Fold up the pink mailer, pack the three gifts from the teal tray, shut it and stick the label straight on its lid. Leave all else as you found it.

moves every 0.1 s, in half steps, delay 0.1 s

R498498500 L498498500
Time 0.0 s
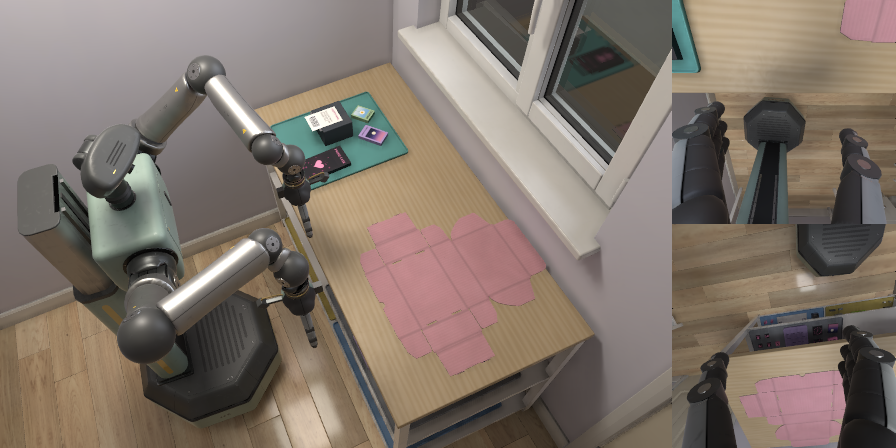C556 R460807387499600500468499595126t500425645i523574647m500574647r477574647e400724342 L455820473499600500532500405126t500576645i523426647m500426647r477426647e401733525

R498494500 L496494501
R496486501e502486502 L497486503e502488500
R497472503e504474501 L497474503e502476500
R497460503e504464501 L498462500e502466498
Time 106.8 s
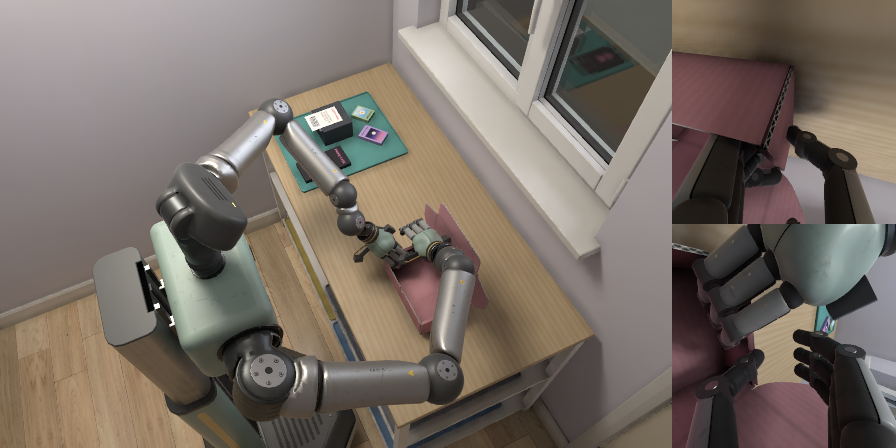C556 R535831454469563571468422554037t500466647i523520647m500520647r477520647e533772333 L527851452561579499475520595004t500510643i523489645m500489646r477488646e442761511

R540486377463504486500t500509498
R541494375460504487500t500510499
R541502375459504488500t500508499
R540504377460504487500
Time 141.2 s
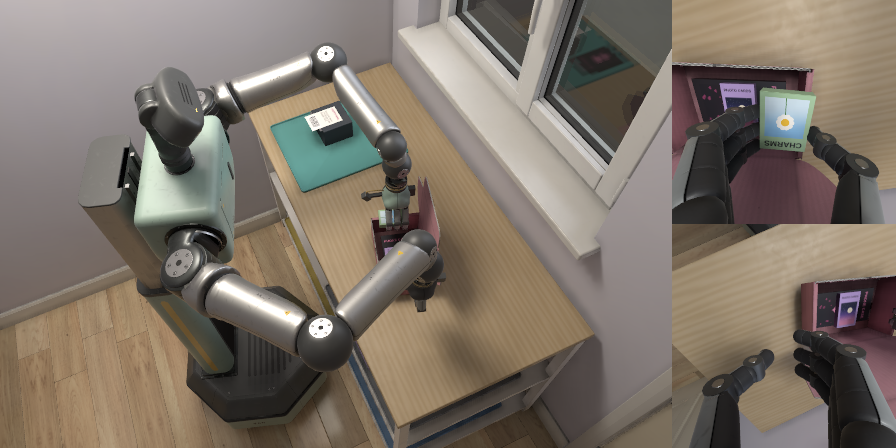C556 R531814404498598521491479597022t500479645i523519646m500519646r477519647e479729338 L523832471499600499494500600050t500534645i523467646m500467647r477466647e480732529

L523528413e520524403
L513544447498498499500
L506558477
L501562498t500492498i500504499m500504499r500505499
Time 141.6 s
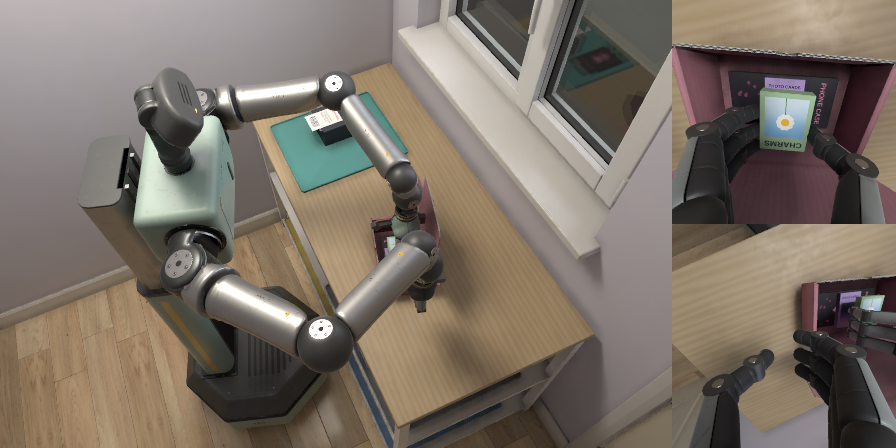C556 R531814403498598521491479597022t500479645i523519646m500519646r477519647e479729338 L528840454499600500492500600050t500534645i523467646m500467647r477466647e485737509

L499544504t500497500i500501500m500501500r500502500
L497522503t500501500i500499500m500499500r500499500
L497508501
Lt500501500i500499500m500499500r500499500
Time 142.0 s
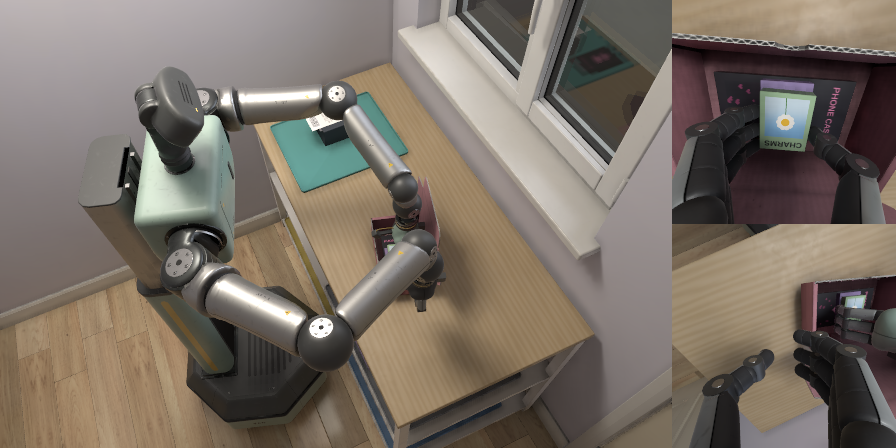C556 R531814404498598521491479597022t500479645i523519646m500519646r477519647e479729338 L528849454499600499492501600052t500536645i523466646m500466647r477465647e485744507

Li500499500m500499500r500499500
Lt500503500i500497500m500497500r500497500
Lt500507500i500493500m500493500r500494500
Lt500508500i500494500m500494500r500494500
Lt500505500
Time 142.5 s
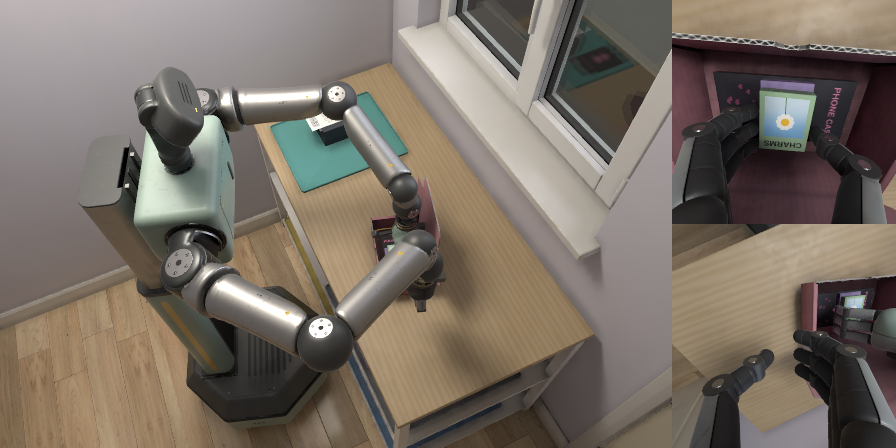C556 R531814403498598521491479597022t500479645i523519646m500519646r477519647e479729338 L528849454500600499492501600061t500540645i523462646m500461647r477461647e485744507

hold
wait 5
L496498505
hold
hold
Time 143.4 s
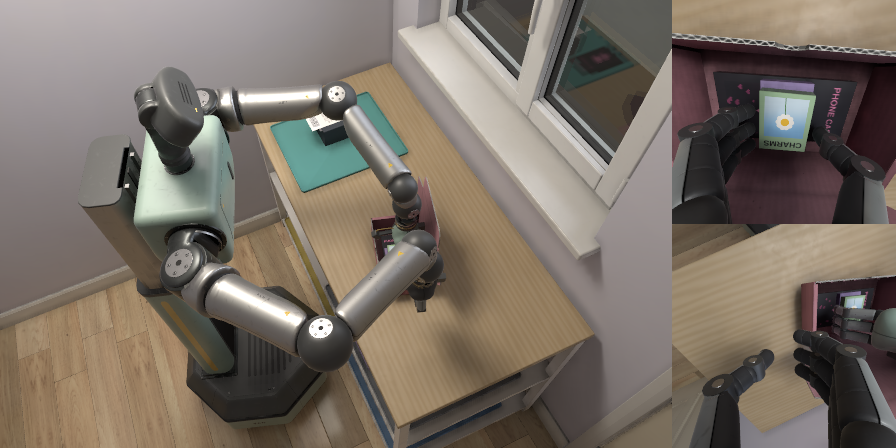C556 R531814403498598521491479597022t500479645i523519646m500519646r477519647e479729338 L528849455500600499492501600066t500543645i523459646m500459647r477459647e485744507

hold
R500488511501466490500 L497478501
R502480518505432480500 L497454503t500498500i500502500m500502500r500502500
R503476522507418475500 L496426511499506497500t500495500i500505500m500505500r500505500
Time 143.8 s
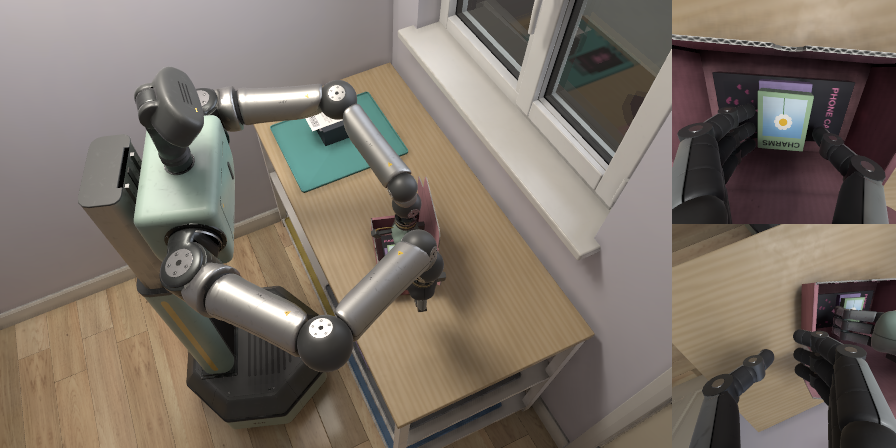C556 R531813404499598522482478596022t500479645i523519646m500519646r477519647e479728338 L528848455500600499492501600066t500543645i523459646m500459647r477459647e485743508

R503476522507418475500e497482503 L496410524498518495500t500491500i500509500m500509500r500509500e492438535
R505476521506418477500e499478508 L493410549494540492500t500489500i500511500m500511500r500511500
R509478522506418477500e502482511 L491422573491560488500t500488500i500512500m500512500r500512500
R515482522506420477500e507486517 L491436590490572486500t500488500i500512500m500512500r500512500
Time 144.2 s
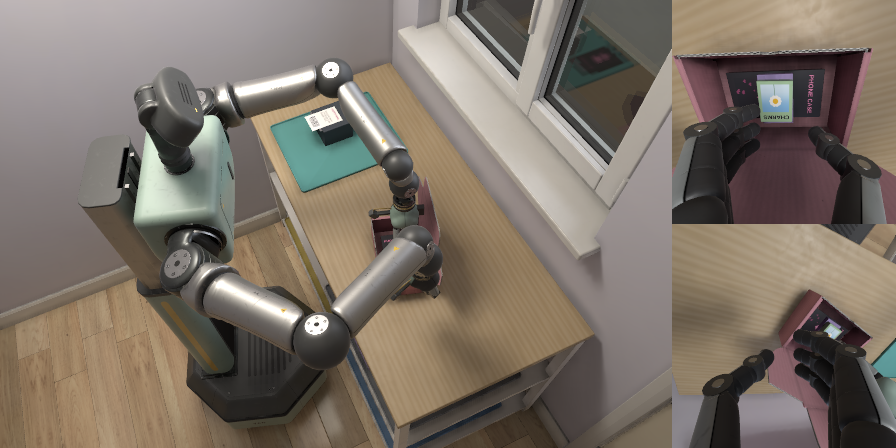C556 R532808408501596527426483565022t500479645i523519646m500519646r477519647e478724338 L528830460504600497508503600052t500536645i523466646m500466647r477466647e483731518

R529484521506422477500 L492440595489578483500t500488500i500511500m500512500r500512500
R557494518506422477500 L492440595489582483500t500497500i500501500m500501500r500502500
R577500515506428479500 L492440593491582484500t500493498i500503499m500503499r500504499
R556502509503456486500 L503446588491582484500t500498500i500502500m500502500r500503500
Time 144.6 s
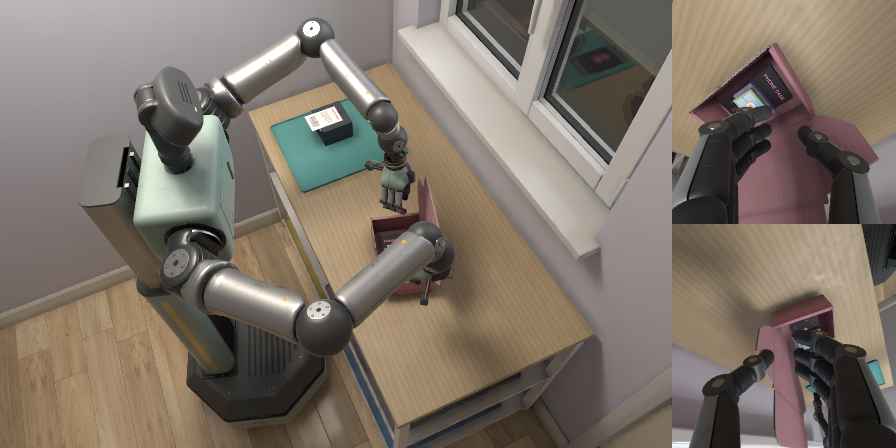C556 R543806413500594534400499504022t500479645i523519646m500519646r477519647e483721348 L526815482511598483568506573030t500525645i523477647m500477647r477478647e467719549

R518500502500484494500 L519456577489580483500t500499500i500501500m500501500r500501500e457484548
L554474551489578483500t500496500i500502500m500502500r500502500e496490501
L579490528491574484500t500498500i500502500m500502500
L560500511495548490500i500501500r500502500
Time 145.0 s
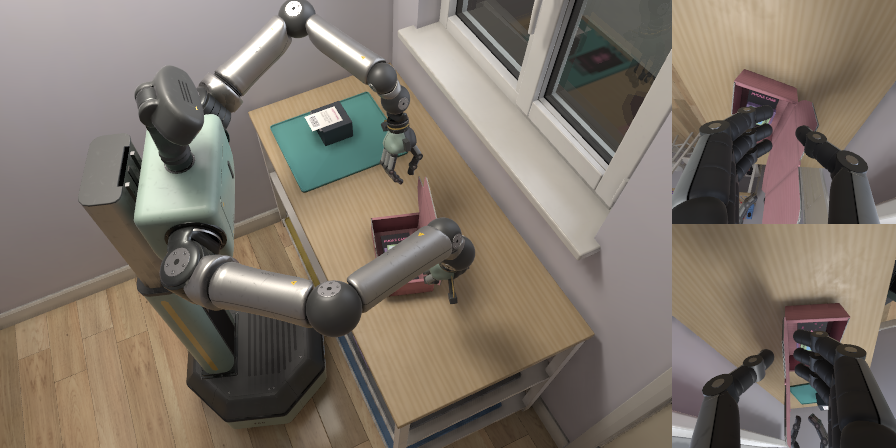C556 R547806415499594534401503490022t500479645i523519646m500519646r477519647e484721350 L532807496509595470595501530026t500522645i523479646m500479646r477480647e462716554

Lt500494498i500503499m500504499r500505499
L498498499t500501500i500499500m500499500r500501500
L494496500501500498500t500501500i500501500m500500501
Li500500501m500499501
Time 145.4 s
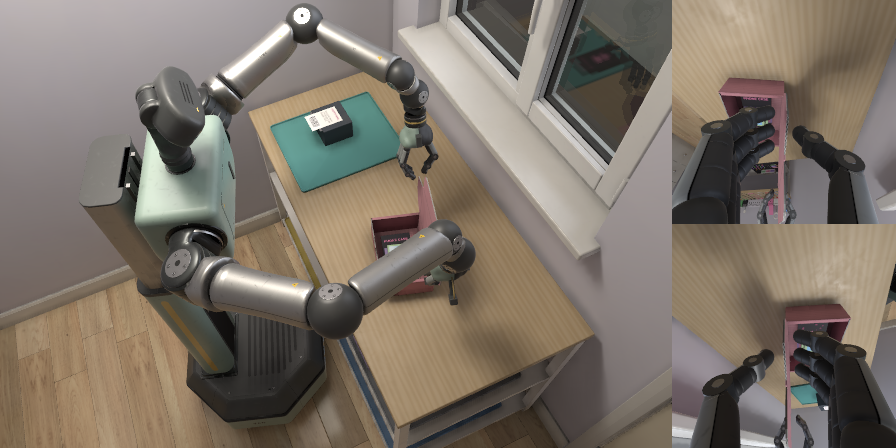C556 R548806414499594534401503490022t500479645i523519646m500519646r477519647e484721350 L540808497506594466600497509019t500519644i523481646m500482646r477483646e466717550

R497502501t500501500i500499500m500499500r500499500 L499502497t500500501m500501500
R501522509501498503500t500503500r500498500 L503522492499500502500r500501500
R504540518501494504500t500501500 L504540489499498504500t500495499i500502499m500503499r500503499
R502540518t500504500i500496500m500496500r500495500 L502540488t500498500i500503500m500503500r500503500
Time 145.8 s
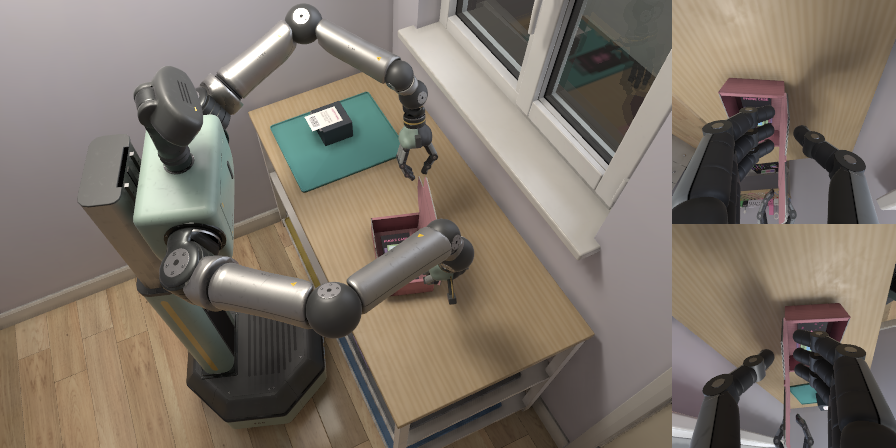C556 R548808415499594535401502490021t500480645i523519646m500518646r477519647e485722351 L540809497506594466600497509021t500520645i523481647m500481647r477482646e466718549

R498528512t500505500i500495500m500496500r500495500 L499528491t500496500i500505500m500505500r500504500
R496510505m500496500r500494500 L496510494t500497501r500504501
Rt500505500i500495500m500496500r500494500 Lt500496500i500505500m500505500r500504500
Rt500504500i500495500m500496500r500494500 L498498499t500496500i500505500m500505500r500505500
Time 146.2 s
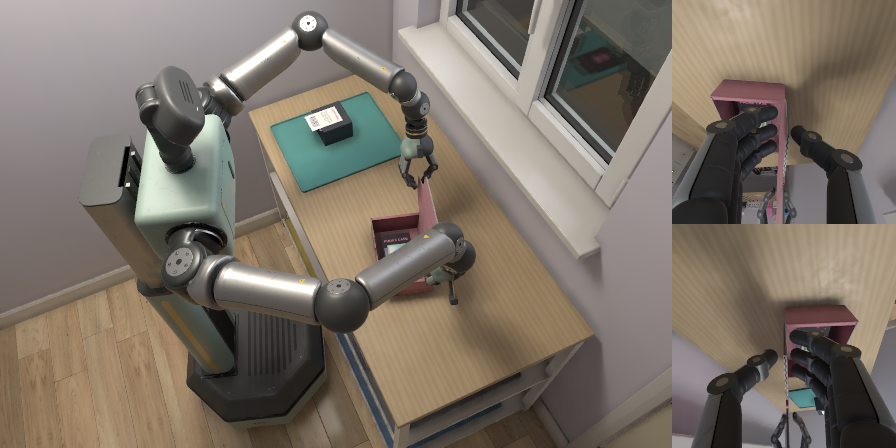C556 R548815418497594534401501488013t500484645i523515646m500515646r477514647e487725354 L540816495505594466600498509014t500517645i523485647m500485646r477486646e469722548

Rt500504500i500495500m500496500r500494500 Lt500495500i500505500m500505500r500505500
Rt500504500i500495500m500495500r500494500 Li500505500m500505500r500505500
Rt500504500i500495500m500495500r500499499 Lt500496500i500505500m500505500r500505500
Rt500504500i500495500m500495500r500500499 Lt500495500i500505500m500505500r500505500
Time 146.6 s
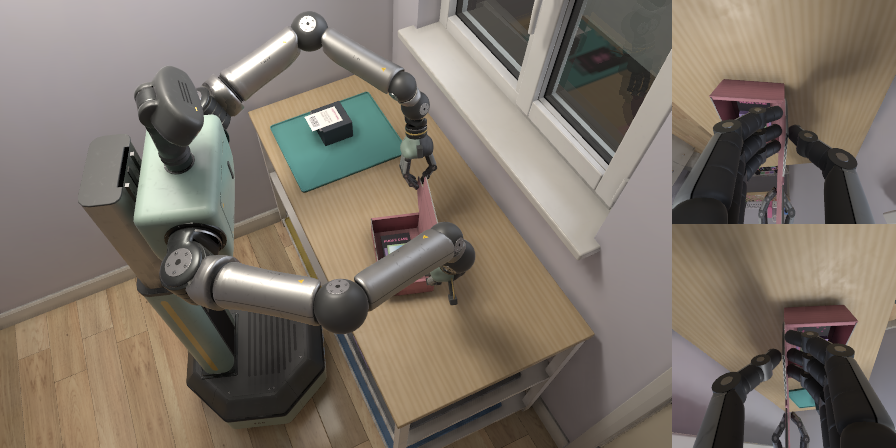C556 R548815418497594534401501488004t500488645i523510647m500510646r477508647e487725354 L541816495505594466600498510004t500512645i523490647m500491647r477491647e469722548

Rt500499500i500496500m500495500 Lt500498499i500501499m500501499r500501499
Rt500508496i500497498m500497498r500493498 Lt500490495i500504497m500504497r500504497
Rt500516492i500494496m500492496r500489496 Lt500482490i500507496m500509495r500509495
Rt500522487i500491494m500490494r500486494 Lt500480489i500509496m500512495r500511495
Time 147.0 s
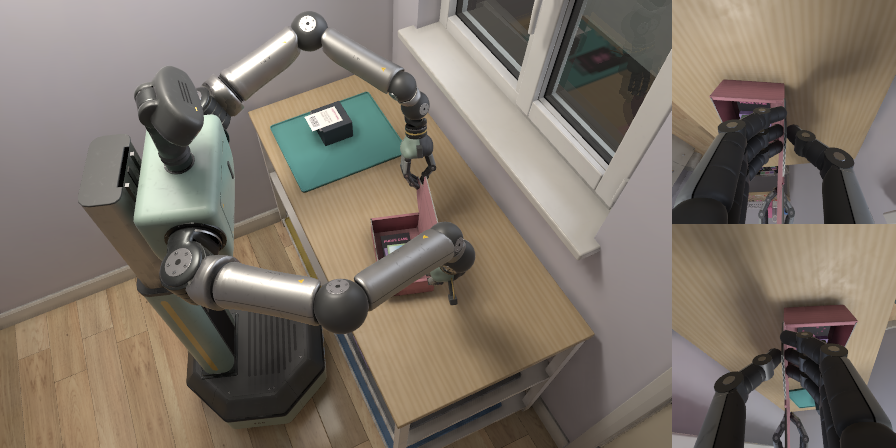C556 R548815418497594534401501488000t500489645i523505646m500507647r477507646e487725354 L540816495505594466600498510000t500510645i523494646m500492646r477493646e469722548

R494498500500506500500t500520488i500493496m500488494r500488495 L496496501500494500500m500512495
R484498498500538500500t500519489m500486493 L485496499500466500500m500514494
R470500500500574500500t500518490i500498500e478516443 L474498495500434500500i500502499r500510495
R463498504500594500500r500488495e478514450 L466498488501412503500r500511495e476510536
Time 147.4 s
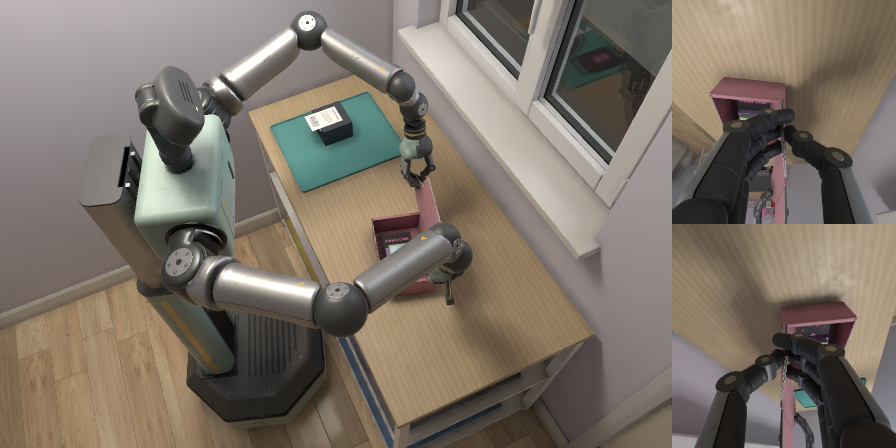C556 R547815418500594535400501499000t500493643i523497641m500508646r477505646e486726350 L540816494508594467598499520000t500507643i523502642m500492646r477494646e467722550

R461498507497602501500m500486494e488512474 L464496483502400505500e490506516
R465498515497606508500e504508506 L469498478501396509500e507502492
R469500523500606513500t500518490r500485493e517504529 L473500473498396512500i500501500r500515494e523504472
R475502527507602515500e521506537 L479500469491398514500e527506467
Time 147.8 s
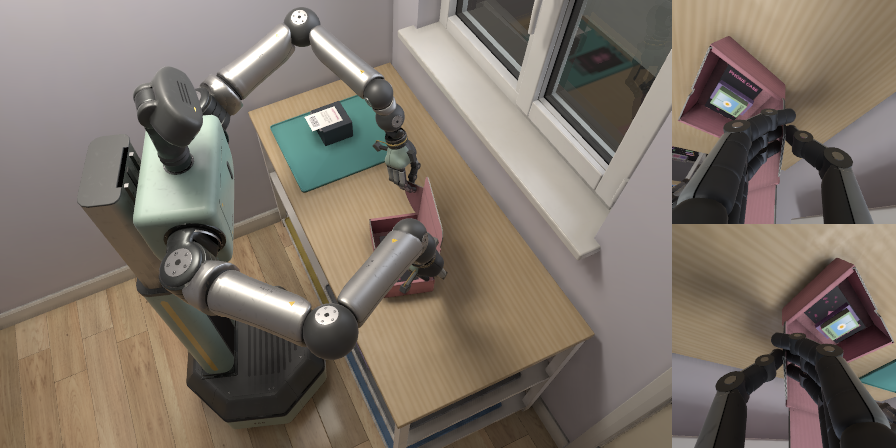C556 R539814421522595523432498573000t500493644i523496642m500508646r477508647e484728346 L533816490525595482555502584000t500507643i523503642m500492646r477491647e466724553

R479502529514592515500 L484500469484408515500e523510472
R481504529516576514500m500487494r500482492 L487502470481424512500t500483491r500518492
R480508525518558509500 L487506472481440506500
R470518513522532493500 L474516482483468489500
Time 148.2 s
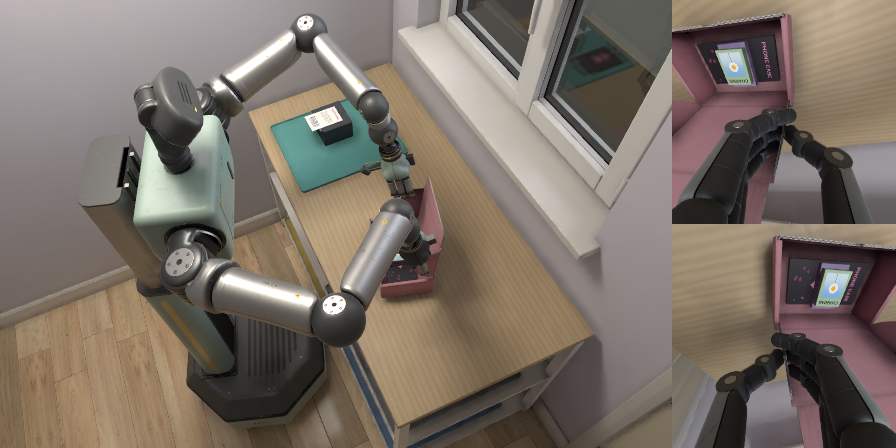C556 R536814427524595519481486597000t500493643i523496642m500508646r477509647e486730349 L530816483526596487502514599000t500507643i523504642m500492646r477490647e469725550

R460528500521508478500 L460526492484494473500
R450538493520494467500t500516492m500486494 L452536498484506462500
R450548491520488462500 L451544501485510459500
R453554489517484459500 L454550505490514456500e439570570
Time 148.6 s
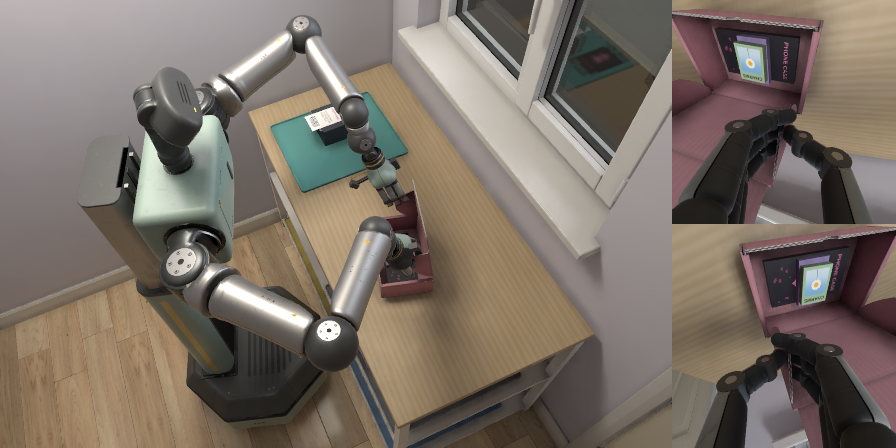C556 R527819429542585532486471595000t500495643i523496642m500509647r477507647e478742333 L522821480547585476498528596000t500506643i523504642m500492647r477491647e459737564

R460556488511482457500t500514493m500484493 L462552506495516456500
R471554487506482460500 L470548506500516458500t500485492m500516493
R477552487503484463500 L476544508503516461500
R484544486501486467500t500510495m500487494r500487494 L481538510504514465500
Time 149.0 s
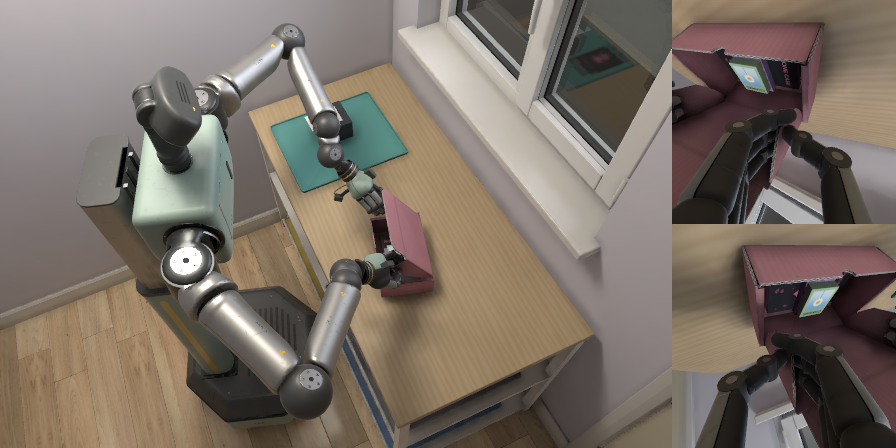C556 R520828428559568544467470590000t500495643i523496642m500510647r477507647e468754322 L515829480566568468516528594000t500506643i523504642m500491647r477492647e449749573

R490530486501492479500t500503498m500495498r500496498 L490524511502508477500
R499514491501498492500t500499500m500501500r500501500 L497508509
Ri500501500
Rt500499500i500502500
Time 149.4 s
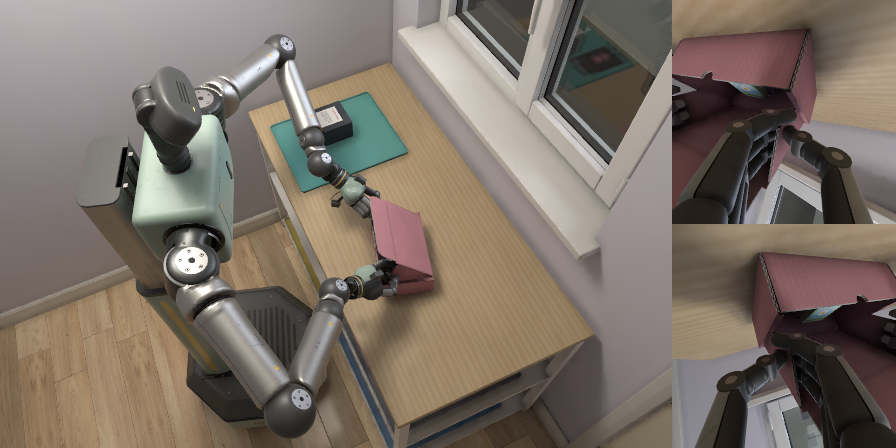C556 R518832426566557549457476587000t500495642i523496642m500511647r477510648e461762317 L513834481574557465527522594000t500506643i523504642m500492647r477492647e442759577

Rt500498500m500500499r500498499
Rt500496500i500504500m500502499r500500498
Rt500490501i500511502m500506499r500505498 Lt500486493m500517491
Rt500487502i500517504m500509499r500509498
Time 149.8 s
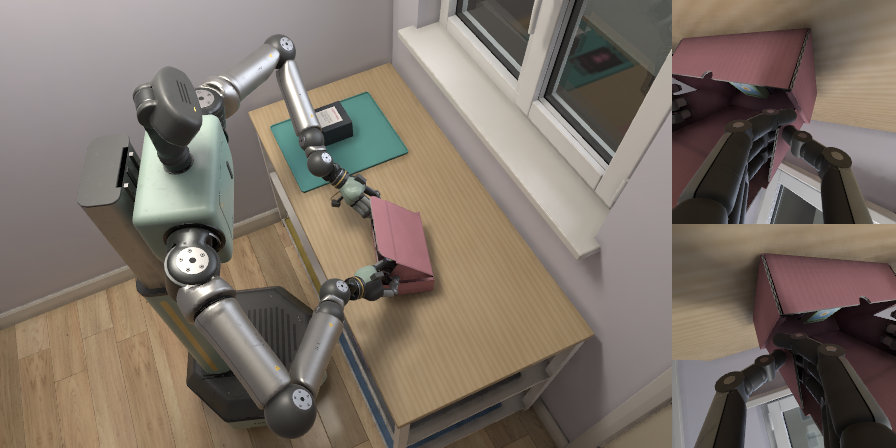C556 R519833426566557549457476587003t500493643i523498641m500513647r477512648e461763318 L513834481574557464527523593000t500506643i523504642m500492647r477492647e442759577

Ri500517504r500509498
Ri500512503m500503500
Rt500496501i500507502m500499500r500501500
R494496500t500496500i500506501m500500501r500500501
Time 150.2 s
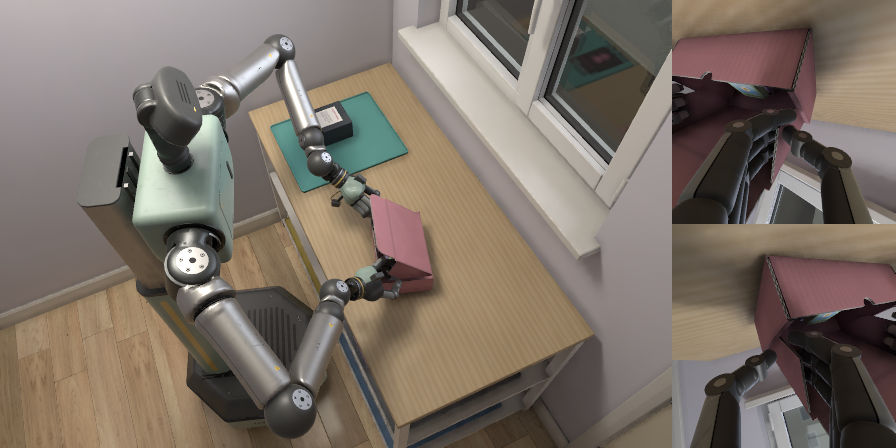C556 R519833426566557549457476587022t500481644i523516646m500521646r477521645e461763317 L513834482574557465527523594000t500506643i523504642m500492647r477493647e442759577

R479488499t500495500i500506500m500503500r500502501e498490495
R461478497i500505500m500503500r500502501
R445468493
R441464487498496499500t500498500r500501500
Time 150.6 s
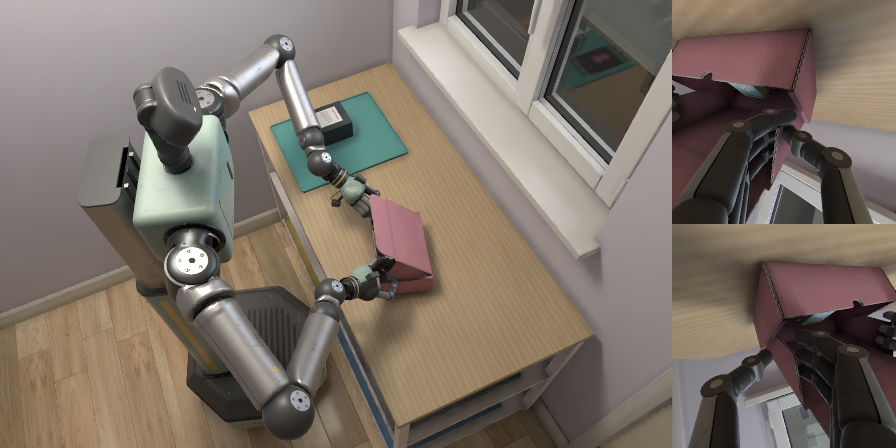C556 R514831425566557549457476587027t500477644i523521646m500522647r477522646e459761316 L513834482574557465527523594000t500506643i523504642m500492647r477493647e442759577

R470468470489484502500t500495500i500505500m500504500r500504500
R502474454476472506500t500492500i500508500m500508500r500508500
R516478444471466509500t500489500i500511500m500511500r500511500
R521474446466460511500t500488500i500512500m500512500r500512500
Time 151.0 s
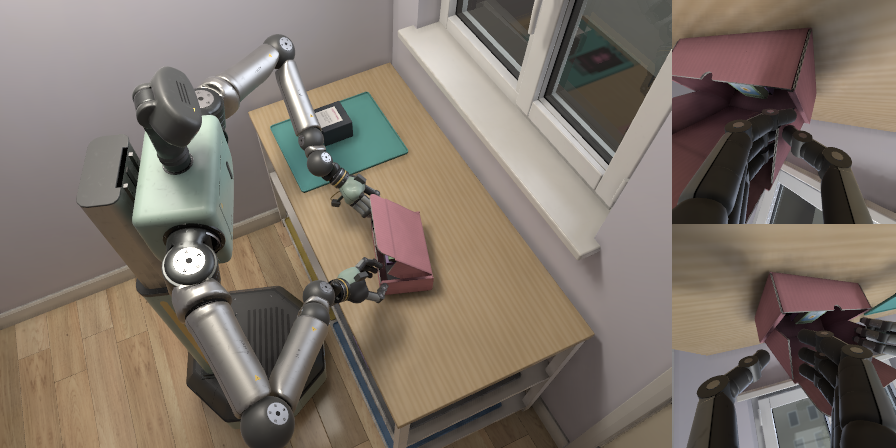C556 R508824417558564551445485582038t500472645i523527646m500527647r477527647e449751308 L513834481574557465527523594000t500506643i523504642m500492647r477493647e442759577

R533462461457450514500t500487500i500512500m500512500r500512500
R547446476448440515500t500487500i500512500m500512500r500512500e579420552
R554436496445436518500t500487500i500512500m500512500r500512500e608406583 Lt500487493m500518490
R553430513445436518500t500487500i500512500m500512500r500512500e615400611
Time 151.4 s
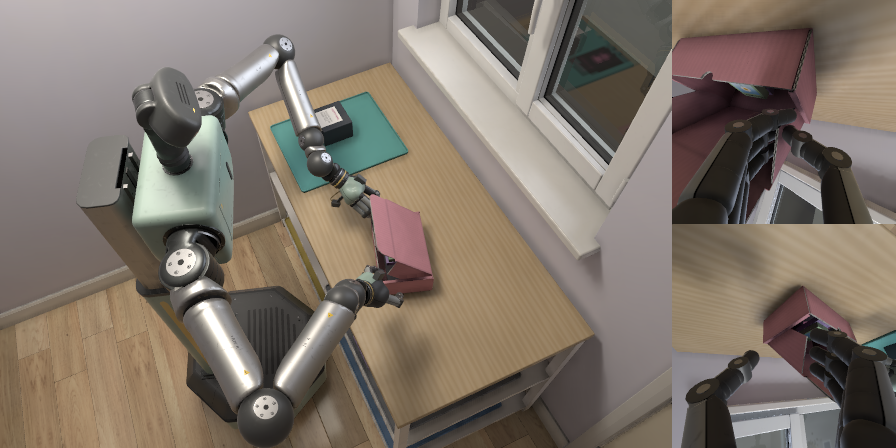C556 R514818410535581546421500561062t500460645i523540646m500539647r477540647e455741312 L513834481574557465527523594000t500506643i523504642m500492647r477493647e442759577

R547434528448440515500t500487500i500512500m500512500r500512500e608404632
R541444545453446513500t500487500i500512500m500512500r500512500e594412648
R529460572462456512500t500488500i500512500m500512500r500512500
R515476595472468507500t500489500i500510500m500510500r500510500e559440661
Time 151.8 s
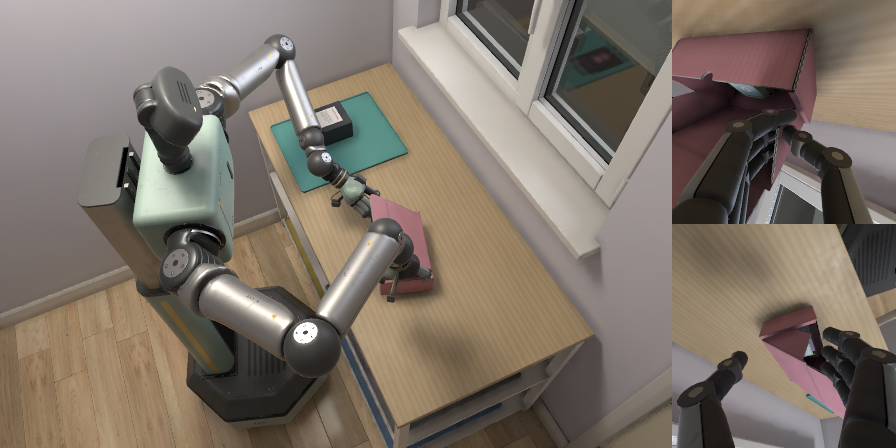C556 R524805414509597522402505519090t500446645i523554647m500554647r477554647e477721338 L513834481574557465527523594000t500506643i523504642m500492647r477493646e442759577

R506490613480476503500t500491500e543454660
R501498623484482503500e532476660
R498502631486482503500t500497500
R497500609489486502500e505496640
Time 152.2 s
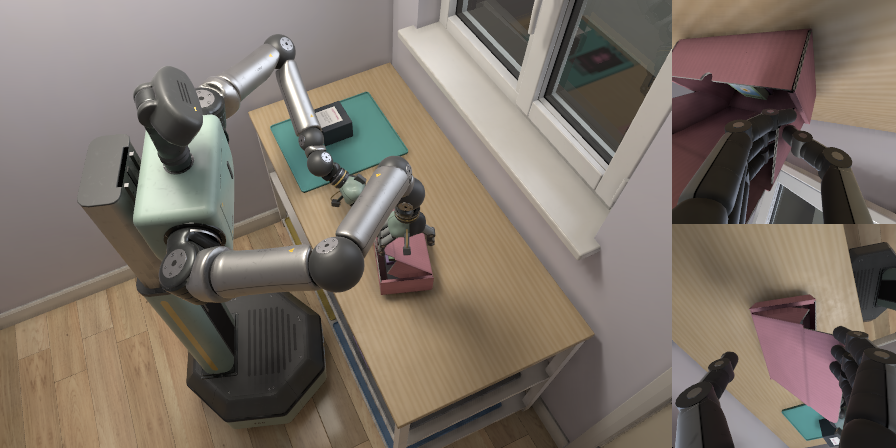C556 R526803437501600506400501498110t500435645i523563647m500563647r477563647e487711372 L513834482574557465527523594000t500506643i523504642m500492647r477494646e442759577

R496500558e497494580 Lt500488494
R498498512e499498521
hold
hold
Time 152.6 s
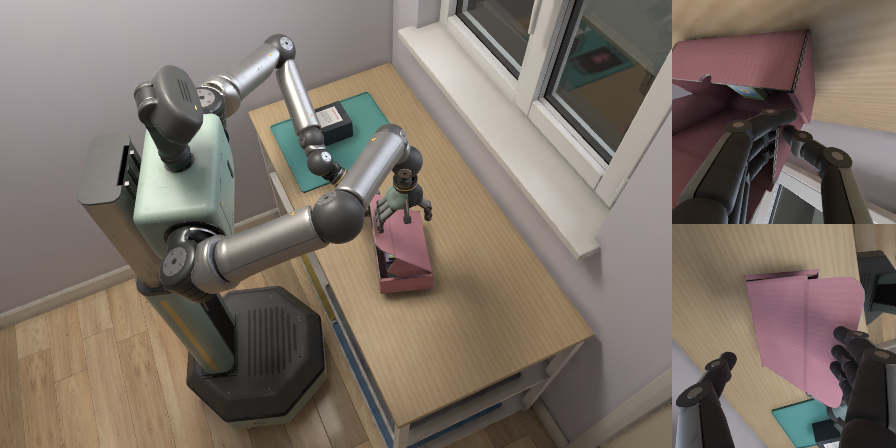C556 R525803453499600500400499492112t500434645i523563647m500563647r477563647e487710391 L513834482574557465527523593000t500507643i523504642m500492647r477494646e442759577

R498500499500498500500
hold
R502498505
R510498508 Lt500490496m500516492r500513494
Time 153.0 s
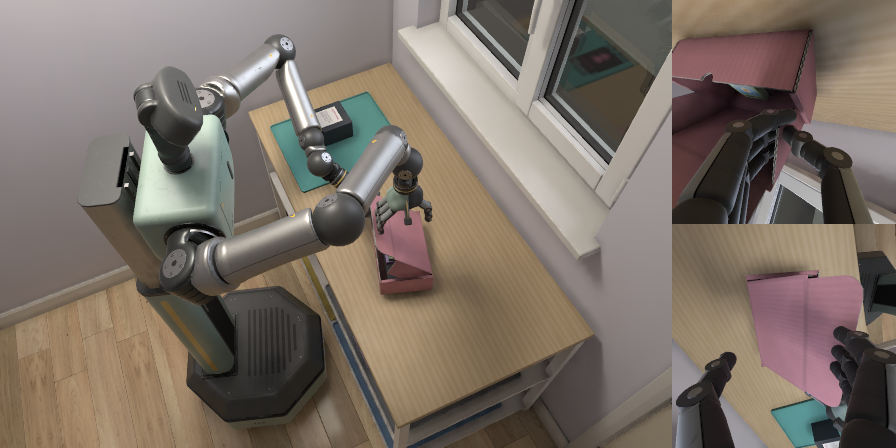C556 R525803452499600500400499491112t500434645i523563647m500563647r477563647e487710391 L513834482574557465527523594000t500507643i523504642m500492647r477494646e442759577

R511500506 Lt500496498m500507497r500505498
Lt500501500m500499500r500499500
Li500499500
Lt500501500i500498500m500499500r500501499
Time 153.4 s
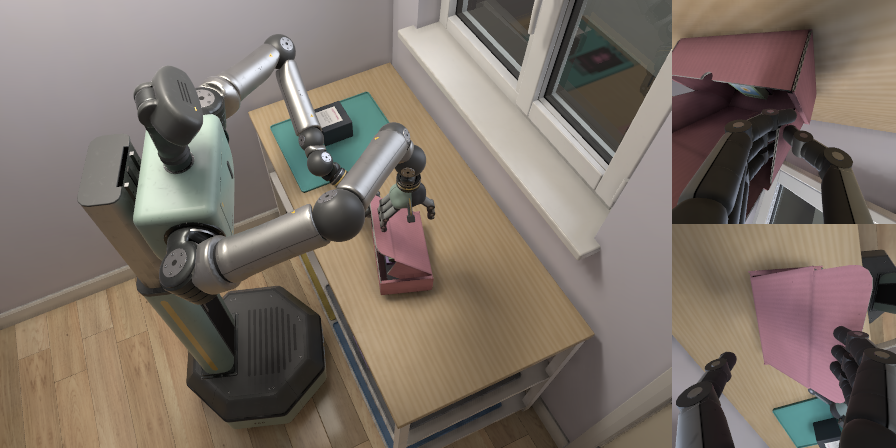C556 R528803454499600500400499491112t500434645i523563647m500563647r477563647e488711393 L513835482574557465527523593000t500508643i523504642m500491647r477491647e442759577

Lt500501500r500501499
Lt500502500i500497500m500498499r500500499
Lt500507500i500491502m500494499r500495499
Lt500514501i500483504m500491499r500490499
Lt500513501i500483504
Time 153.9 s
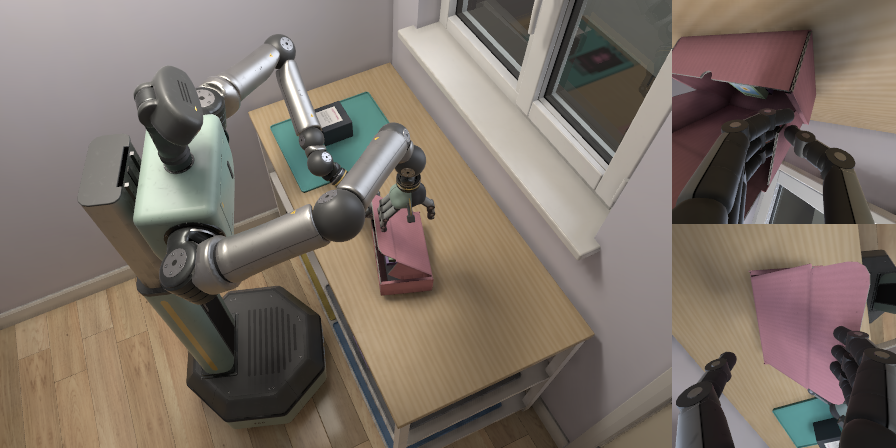C556 R528803454499600500400499491112t500434645i523563647m500563647r477563647e487711393 L513835482574557465527523593007t500512643i523498642m500487646r477488646e442759577

Rr500501499 Lt500507501i500487503r500494500
Lr500498501
L497496497t500501500i500494501m500498500r500499500
L482490496t500504500i500494500m500496500r500497500
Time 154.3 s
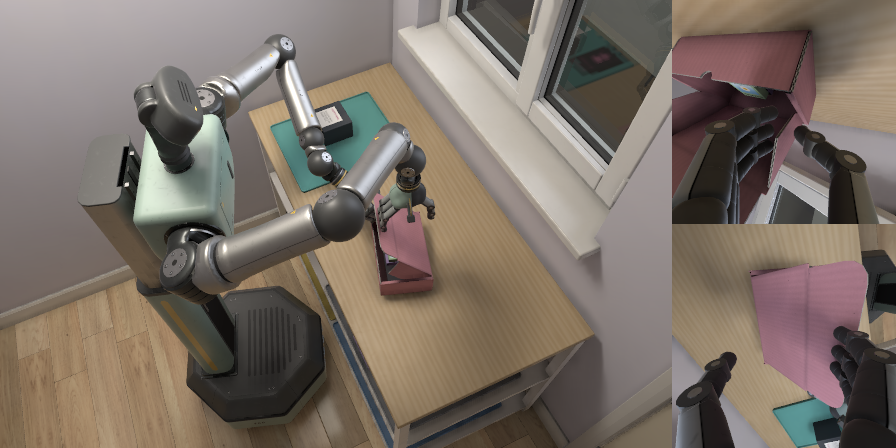C556 R527803454499600500400499491112t500434645i523563647m500563647r477563647e488711393 L513835482574557465527523593022t500521644i523484646m500481646r477481646e442759577

L463480495i500495500r500497500
L446470498
L438464501t500499500i500500501m500501500r500501500
L454472522495492513500t500500501i500499500m500500501r500500501
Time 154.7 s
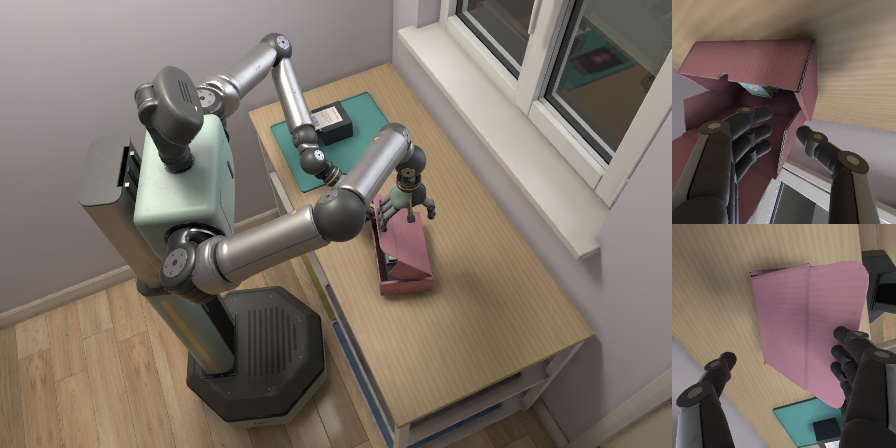C556 R528803454499600500400499491112t500434645i523563647m500563647r477564646e488711393 L506831482574557465527523593029t500524645i523478646m500477646r477478646e437759579

Rr500500501 L479484548487484529500t500494498i500503499m500503499r500503499
L497492563485478537500t500499500i500502500m500502500r500502500
L514494569484478545500t500498499i500501500
R497500497 L535494570484480550500t500492498i500503499m500504499r500504499
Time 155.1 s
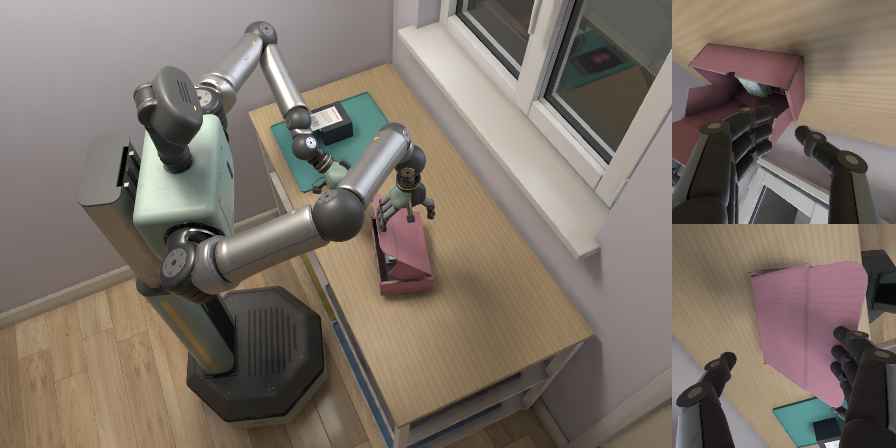C556 R527803454499600500400499491112t500434645i523563647m500563647r477564647e488711393 L500827490567567467513534593025t500521644i523479646m500479646r477480646e428751584

R478518496501500496500 L568496552488490547500t500500501i500501500m500501500r500501500e542456483
R453542494500500494500 L603498526490504539500t500498500i500502500m500502500r500502500e583460464
R448556492501500490500r500501499 L625500506490512533500t500503502i500498501m500499501r500499501
R450560491502500488500 L630500500491516531500t500502501i500500501
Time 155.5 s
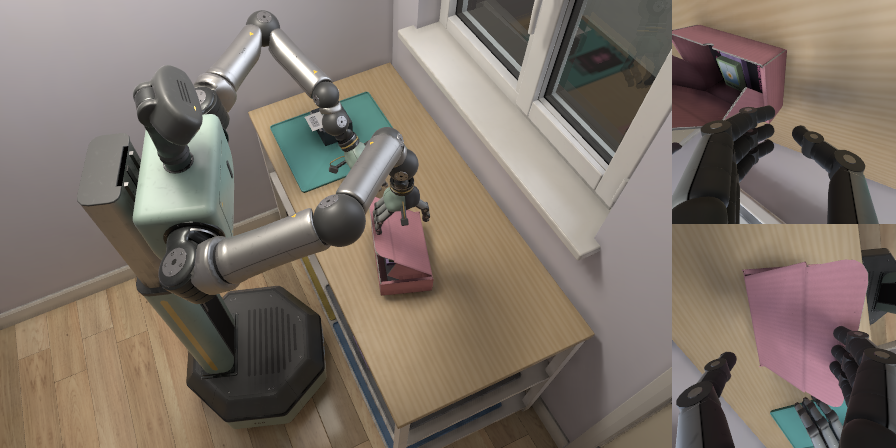C556 R523807454502600500400502491112t500434645i523563647m500563647r477563647e488712390 L514827501545581463494544589020t500519644i523481646m500481646r477482646e435742581

R455558495502500488500 L621502494491518531500m500500501
R463554495500500487500 L605504486490516528500e611490404
R472554496500500487500m500501499 L571508457491516526500m500501500e602496394
R476554496501500490500 L530512423491516526500e585508399
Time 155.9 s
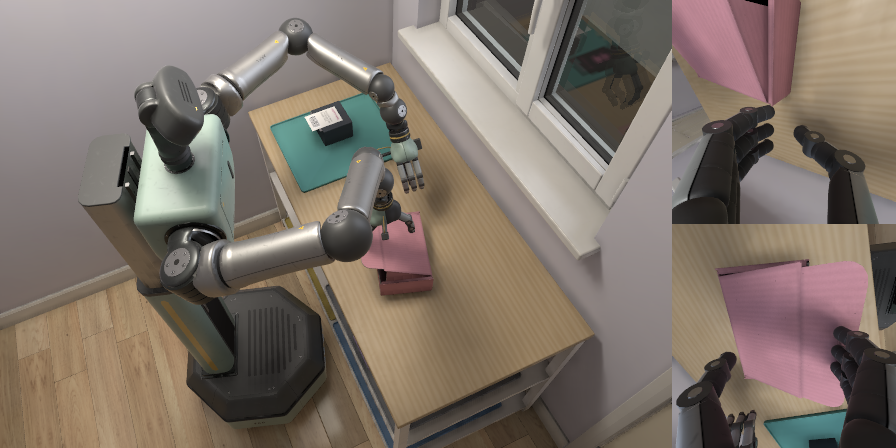C556 R513822452512599501401512491112t500434645i523563647m500563647r477564646e491719386 L542829499517586451494550586022t500521645i523481647m500481647r477481647e465739559

R482536496501500492500m500502499 L495520394490516528500e572520400
R489518496 L480526384492516529500e563524395
R490520499500500487500m500501500 L483530416495512520500e546528419
R484544496501500473500r500501500 L492534463
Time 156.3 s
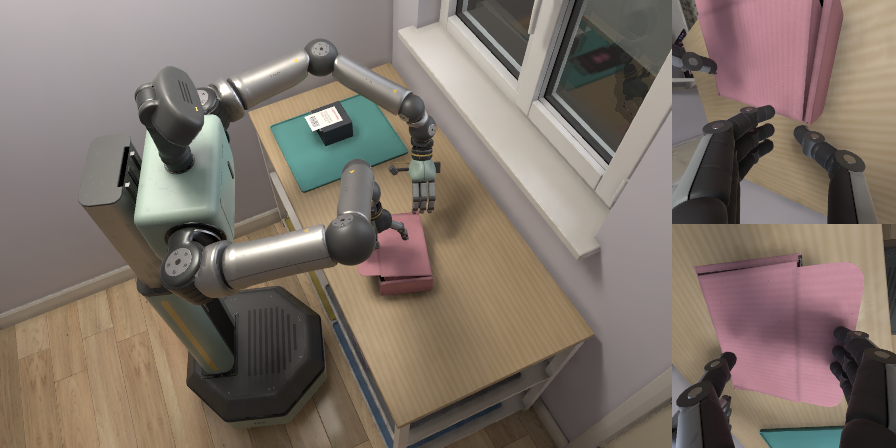C556 R511828452516599501402516492113t500434645i523563647m500564646r477563646e492722387 L542833479494583445493555583022t500521645i523481647m500481647r477481647e476742543

R484554498502498465500 L496528494
R493546502503498463500m500499500
R494544500503500461500
R488550498505500457500i500501500e499542574
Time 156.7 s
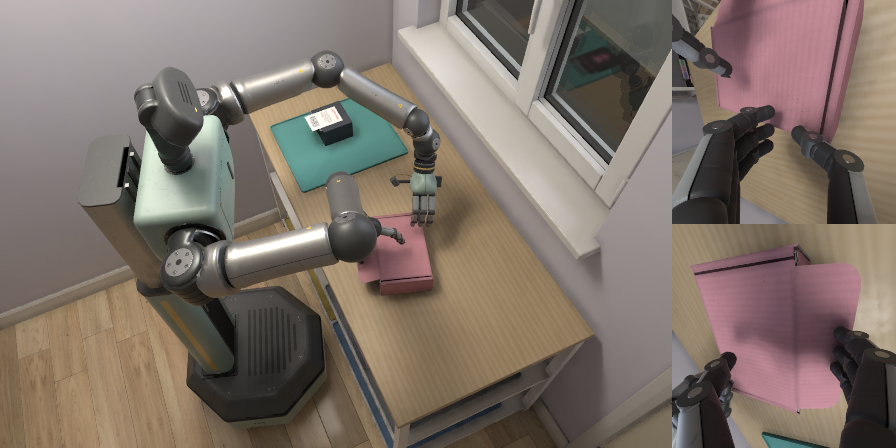C556 R509838452538592503408538492113t500434645i523563647m500565646r477564646e493727392 L541837475491583444493555583019t500518644i523481647m500481647r477481647e478745538

R494534498504500465500 Lt500504502
R506512500 Lt500505502
R517490500500500500500 L498502499t500506502
R520472499498500512500 L498500499t500507503
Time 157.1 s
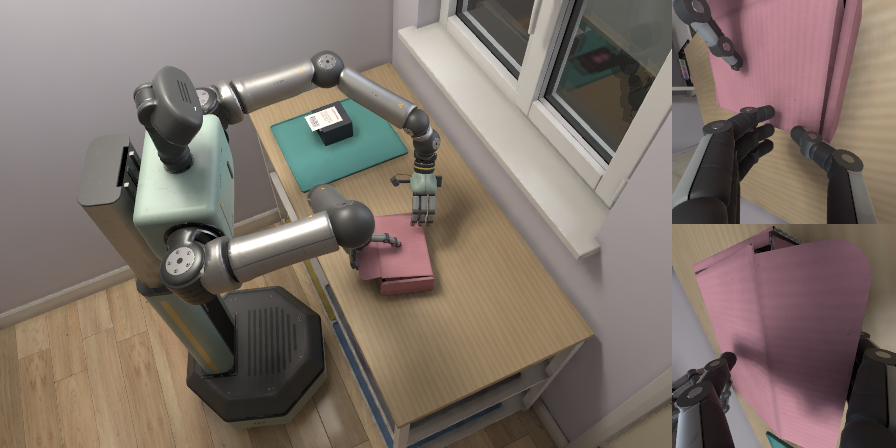C556 R508845452557582505418557493113t500434645i523564647m500564646r477564646e493733403 L541838475491583444493555583018t500517644i523481647m500481647r477481647e478745538

R526462499498500518500 Lt500508503
R531460503499500525500 L496502499t500509503
R539464503499502533500m500499501r500498501 L494504498t500509503
R547470504497502539500i500498500 L494506498499500502500t500510503
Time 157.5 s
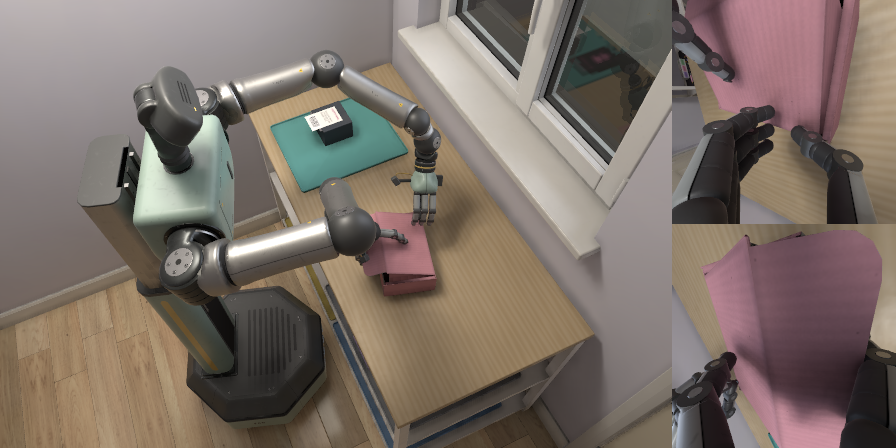C556 R512839452546589504412546492113t500434645i523565646m500565646r477566646e493727394 L542836475491583444494555583018t500517644i523481647m500481647r477481647e478745538

R551480506496502541500r500497501 L492508497t500511503
R550490507499502540500i500498501 L491510497t500512503
R541502504499502538500m500497501r500496502
R533510503498502535500t500502500r500496502 L488512498t500513504
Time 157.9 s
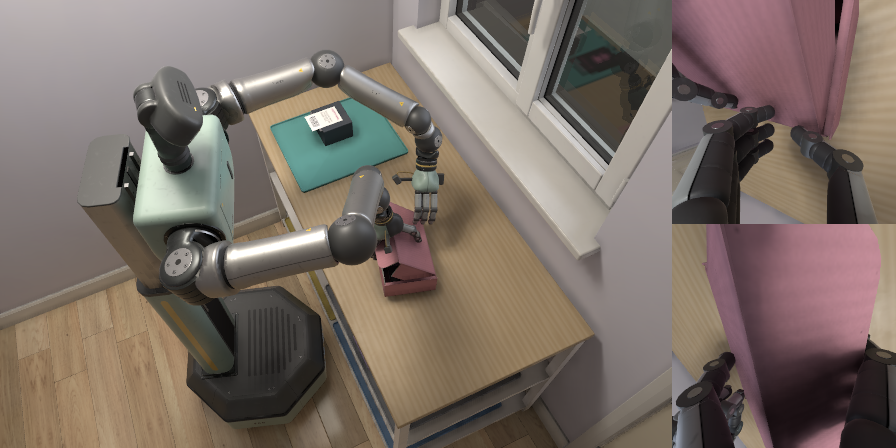C556 R522835453516599502402516491115t500433645i523564646m500566646r477566646e493728390 L543835475492582444493556583020t500519644i523481646m500481647r477481647e478744537

R518508502498502525500 Lt500511503
R508500503t500503500r500495501 Li500502500
Rt500503501i500501500 Li500503500
Rt500503501r500495501 Lt500506501
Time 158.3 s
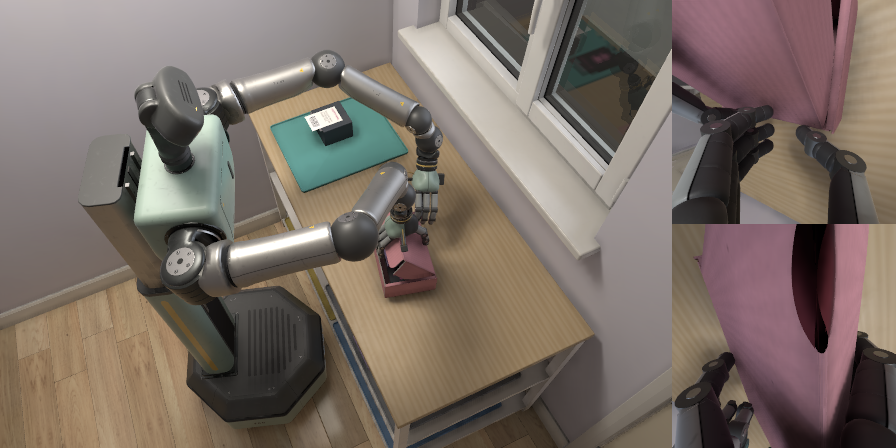C556 R526837454503600500400503491113t500433644i523563647m500564647r477565647e494730394 L543835475491582443493556582024t500523646i523479647m500481647r477481647e478744537

Lt500503501i500502500m500501500r500501500
R503498492501496503500t500504501 L493490502499502508500t500496500i500504500m500503500r500503500
R504496484502490501500 L499462504497504520500t500494498i500502499m500503499r500503499
R504496482500490500500 L490434499496502518500t500486495i500505498m500506498r500506498
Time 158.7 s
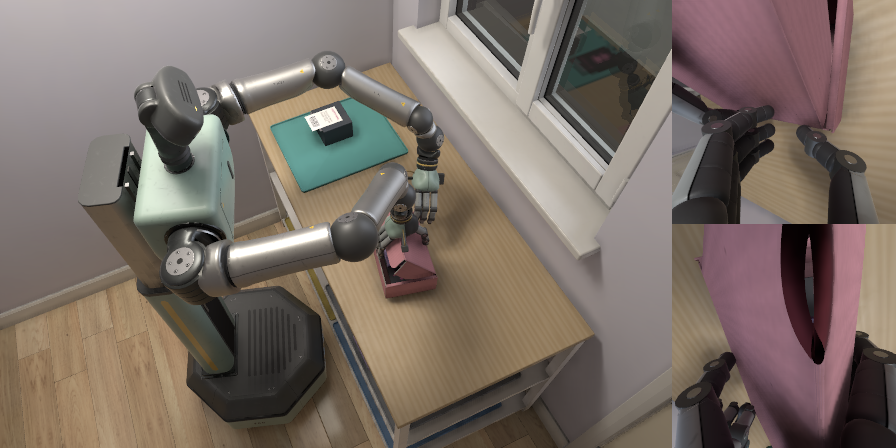C556 R526837453504600501401504488112t500434645i523564647m500563647r477563647e494730393 L542834476486581443491556582023t500523646i523481647m500483647r477482647e479744536

Rt500504501m500501499r500498500 L466428494t500484494i500507498m500508498r500507498
L444432495499500502500t500501501i500498501m500499501r500499501
Rr500499500 L438438495t500504502i500500501m500497501r500498501
L448462492
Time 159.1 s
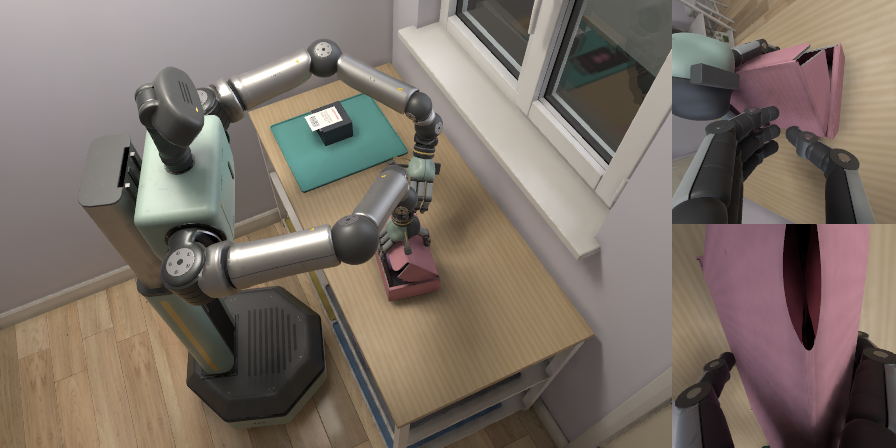C556 R526836451504600501401504485113t500433645i523564647m500564646r477562647e493729391 L534819475482579442488557581008t500513643i523484646m500487646r477486646e477737540

R498500499501500504500t500505501 L460498492
R501502498499500508500r500499500 L471518492r500499500
R501504498499500508500 L479520494
R500504500499500508500r500499501 L478522496501500498500
